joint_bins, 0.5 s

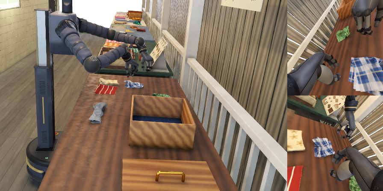R joints 46 49 -55 116 58 -65 11, 494 -134 123, 0 0 -100, 70 71 0, 23, tips 15 28 124, 24 66 125, 7 66 125, -10 40 66, -22 39 59. L joints 72 26 -78 78 77 -53 -5, 622 33 122, 0 -1 -100, -59 81 0, 23, tips 15 -28 124, 24 -65 125, 6 -66 125, -10 -40 66, -22 -39 59. Torso joints 695. Base. Camera 325 -2143 686, 13 93 -33, 99 -11 8

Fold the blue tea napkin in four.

128 128 128 128 128 128 128 62 128 128 128 128 128 128 128 128 128 128 128 128 128 128 128 117 115 136 96 170 117 30 85 128 131 128 128 124 128 128 125 128 128 128 128 128 128 128 128 128 128 128
